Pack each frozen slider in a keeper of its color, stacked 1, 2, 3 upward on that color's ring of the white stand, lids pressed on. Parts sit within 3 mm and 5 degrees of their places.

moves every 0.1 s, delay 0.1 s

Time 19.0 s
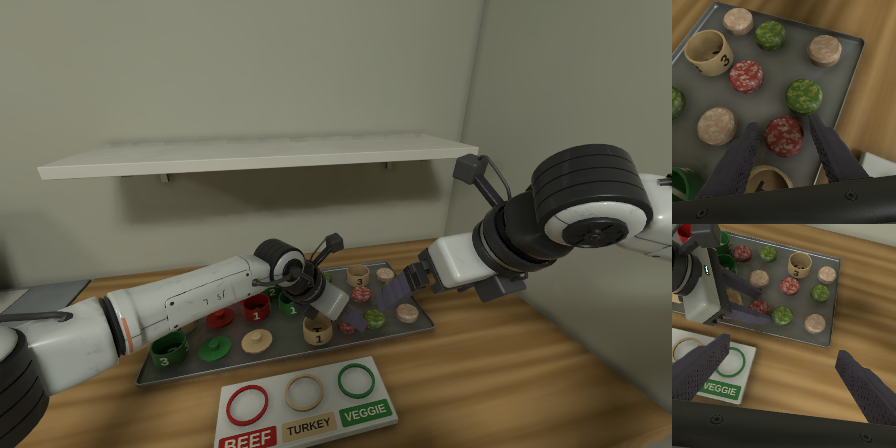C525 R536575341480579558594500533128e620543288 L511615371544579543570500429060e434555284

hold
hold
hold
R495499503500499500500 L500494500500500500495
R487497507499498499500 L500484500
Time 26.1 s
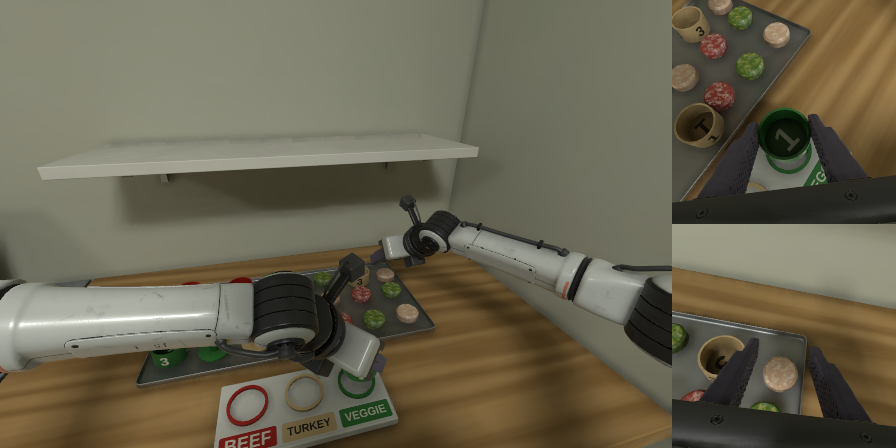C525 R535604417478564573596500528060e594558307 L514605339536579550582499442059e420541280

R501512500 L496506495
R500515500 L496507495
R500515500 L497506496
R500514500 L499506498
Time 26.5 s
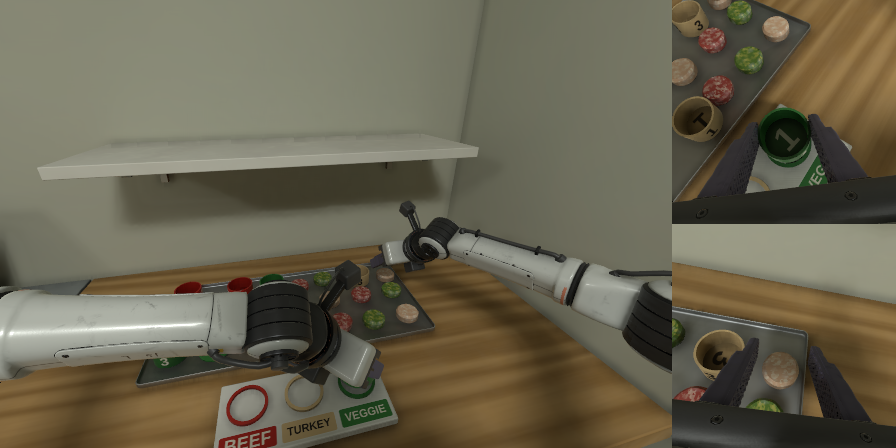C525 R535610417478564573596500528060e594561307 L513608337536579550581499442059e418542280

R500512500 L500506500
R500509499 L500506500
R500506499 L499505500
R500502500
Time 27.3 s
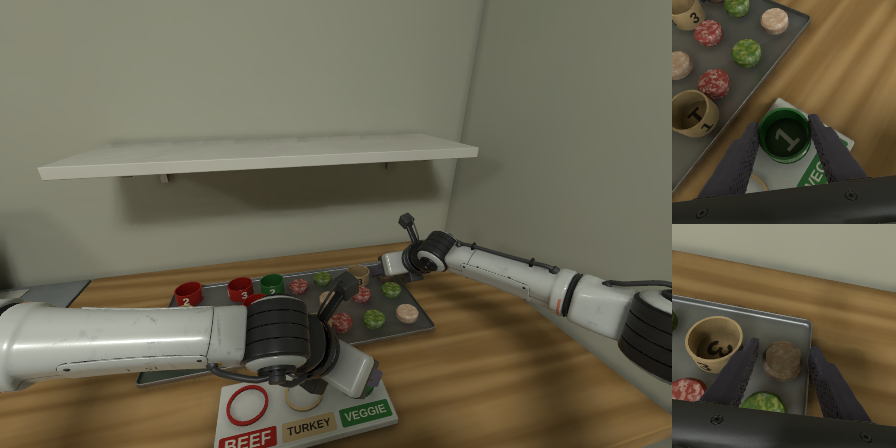C525 R535615417478564573596500528060e594563307 L512611337536579550581500442059e418544280

R500500500
hold
hold
hold
R500498500500500500495 L500497500
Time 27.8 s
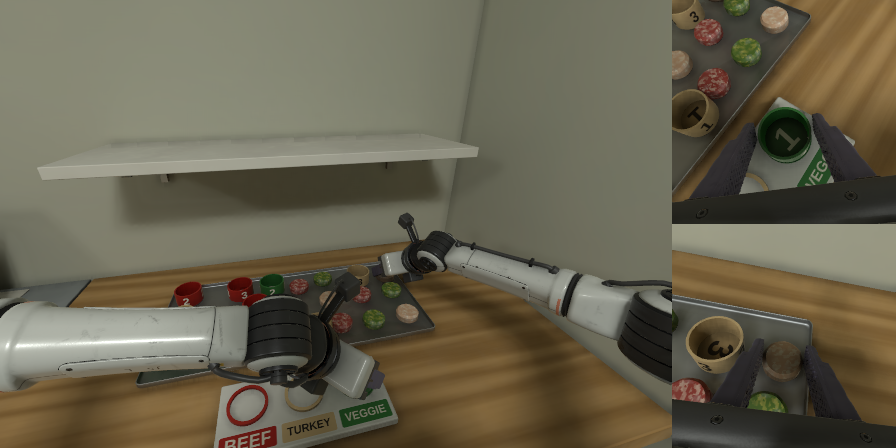C525 R535615417478564573596500528048e594563307 L512611337535579550581500442068e418544280

R500493500 L500489500e500491499
R499487500 L500480500e499485498
R497481500 L498472502500499500500e498482497
R494478499500499500500 L495471508499498501500
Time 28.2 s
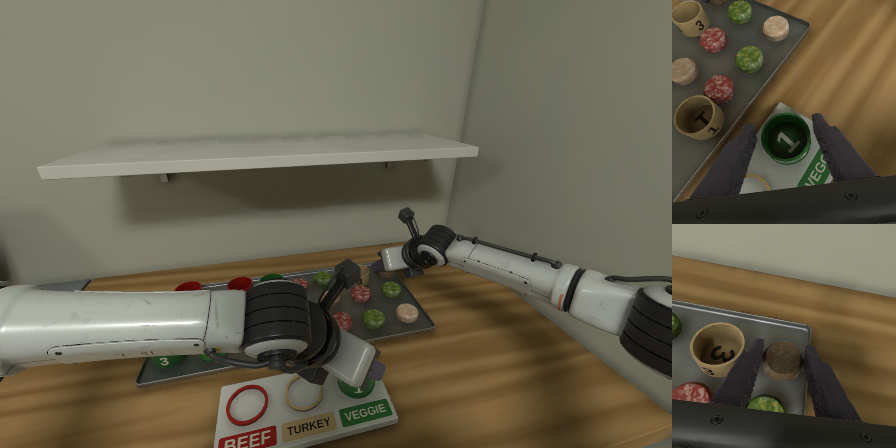C525 R535609417478564573596500528048e594560307 L512603337535579550582500442068e418538279

R487477499500498500500 L487483521496496502500
R482480499500497500500 L480498532494495504500
R476484499500496500500 L476506538494494504500
R474490498500496500500 L476508537494493504500
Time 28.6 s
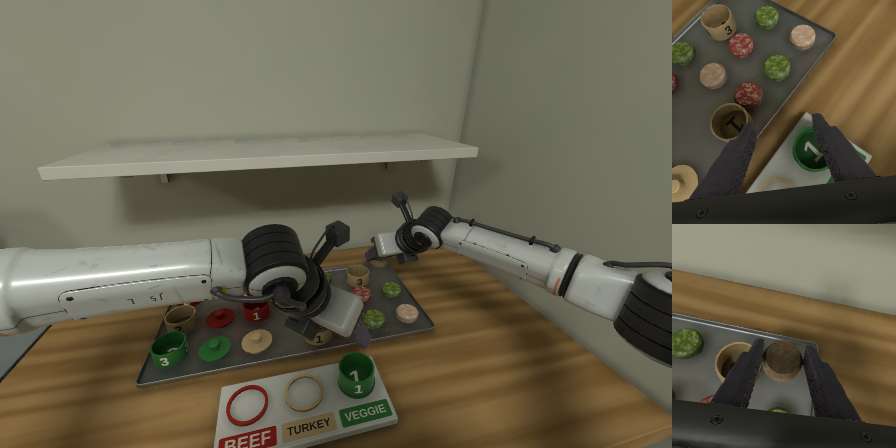C525 R527601416475564572595500533048e591557309 L504600349528584546586500448068e421537280

R473496498500496500500 L477510534494493504500
R475501498500496500500 L480512531494494503500
R480504498500497500500 L484511526496495502500
R487506499500498500500 L488508518497497502500
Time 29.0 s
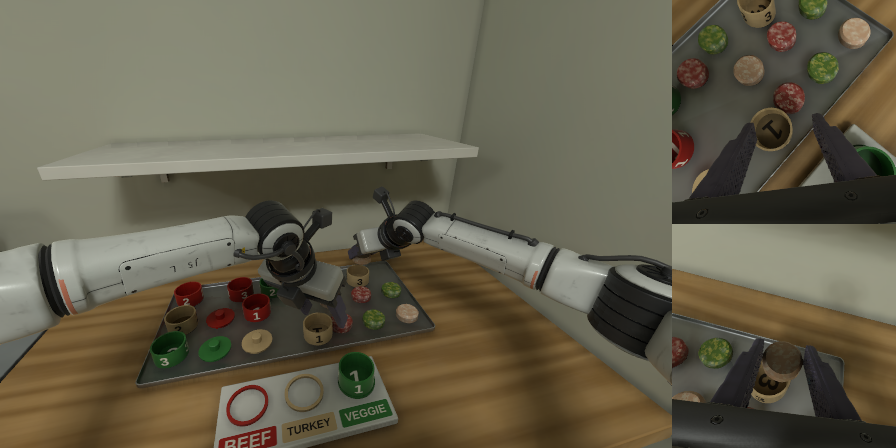C525 R517600415471565571593500538048e585557311 L496605363520589540590499456068e429541283

R494504500 L493504510499498501500
L498501503
L500500500
hold
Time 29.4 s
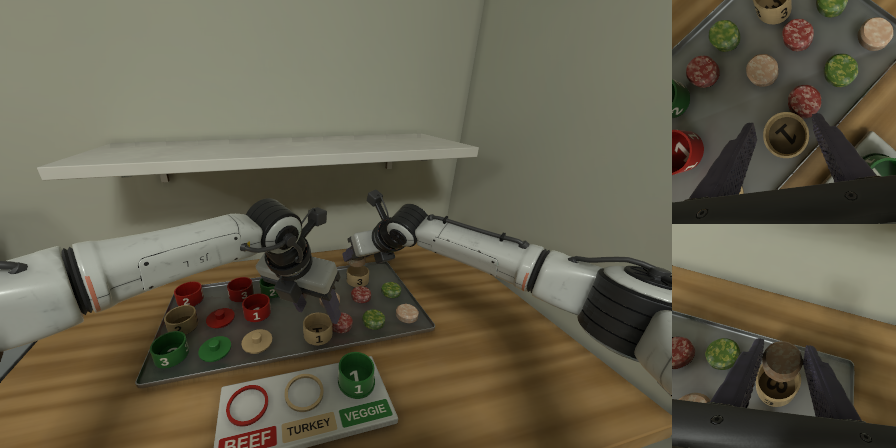C525 R515602415471565571592500538048e584558311 L494606365519590539591500458068e430542283

R500500499 L500501500
R501502495 L500505500
R503504492 L501510500
R503506493 L501512501
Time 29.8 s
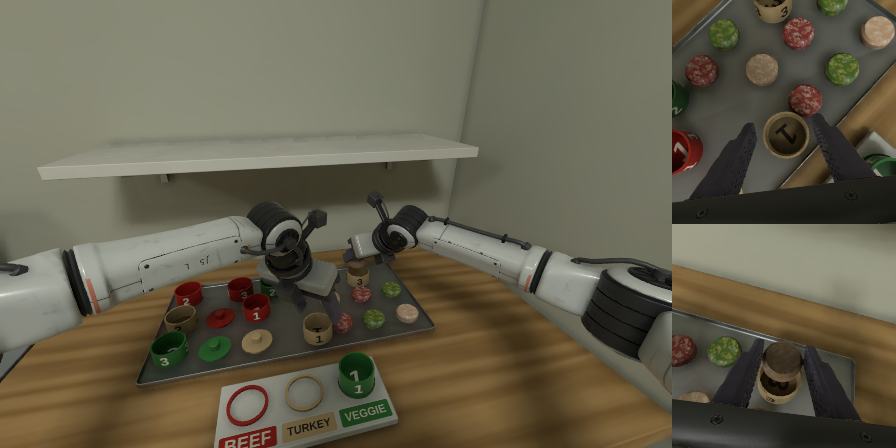C525 R515602414471564571592500538048e585558311 L494607365519590540591500458068e430542283

R502508496 L500512501
R500509498 L500511500
R500509499 L500510499
R501508500 L500507500
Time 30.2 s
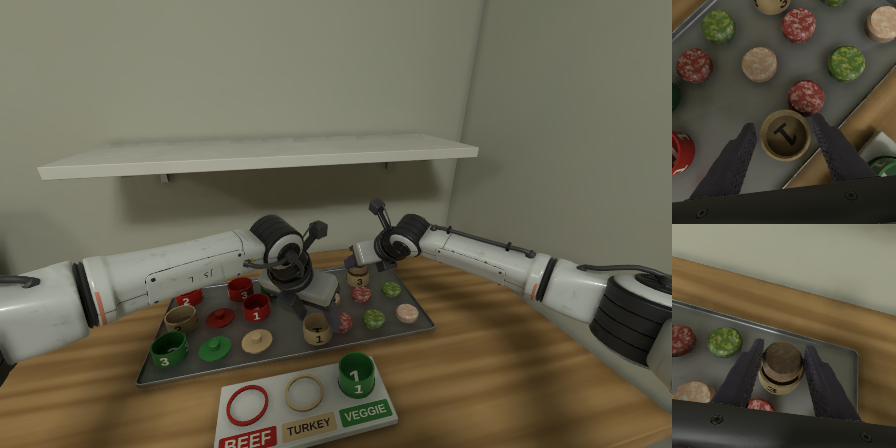C525 R516606412471565571592500539048e587560310 L494612365519590540591500458068e431545283

R501507500 L500504500
R500504500 L500502500
hold
hold
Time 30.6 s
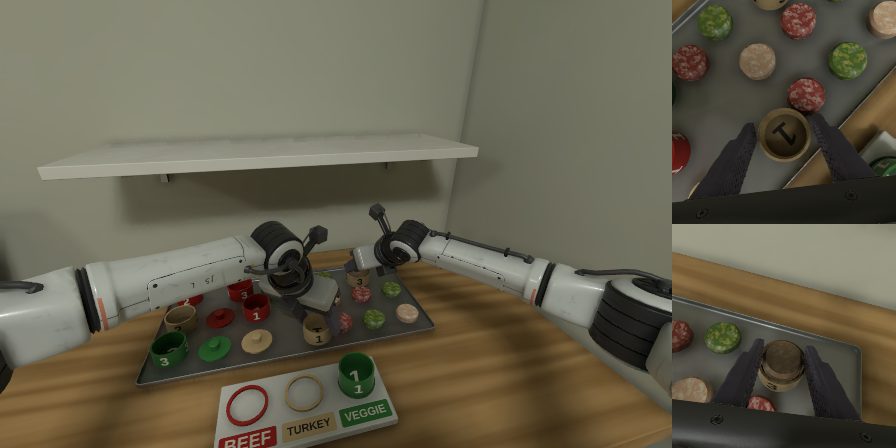C525 R516608412471565571592500538048e587561310 L494614365519590540591500458068e431546283

R500500500500500500510 L500500500500500500488
R500500500501500500509
hold
hold
hold
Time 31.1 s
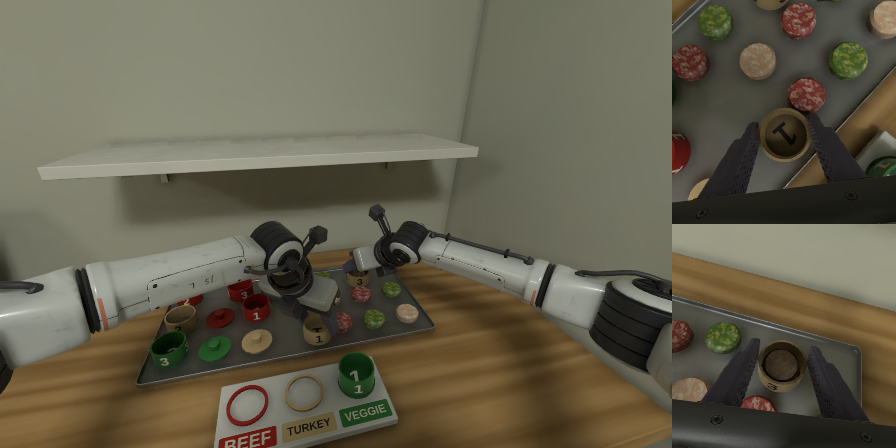C525 R516608412471564571592500538057e587561309 L494614365519590540591500458059e431546283

hold
R500498500 L500498500
R498492500499500500500 L500489499
R495487500499499500500 L500480496500501500500
R486487500498497499500 L500475486500505500500
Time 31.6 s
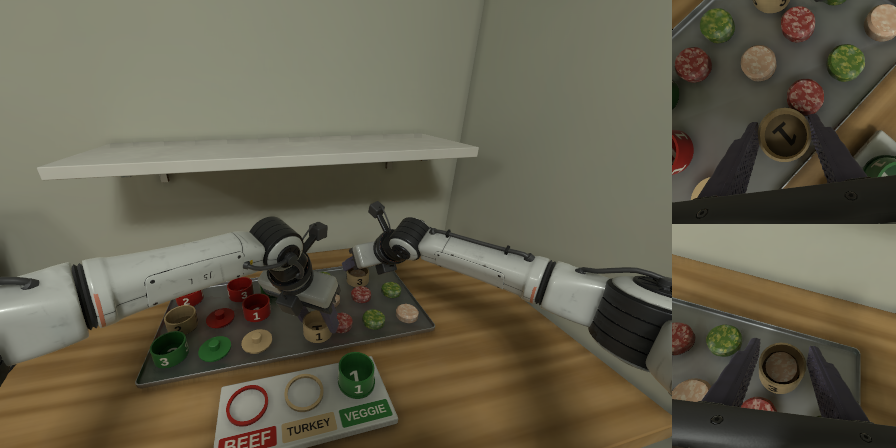C525 R515605412470564570592500539057e587560310 L494609364519590540590500457059e430543283

R476490500497496499503 L500477475500508501500
R469493500497496498500 L500484465500511500500
R468498499497496498500 L501493458500513500500
R469501500497496498500 L501501456499514500500
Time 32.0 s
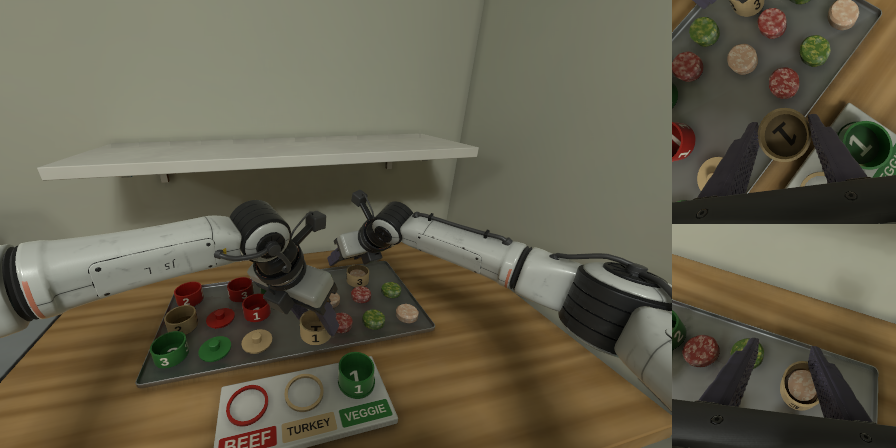C525 R503602412468568565589500545060e576557313 L494602350524590537583501444059e418539279

R472504500497496498500 L501506459499513500500e477497490
R477506500497496499500 L500509468499510500500e482501492
R484506500 L500509478499507500500e489503495
R492504500499499500500 L500506488499504500500
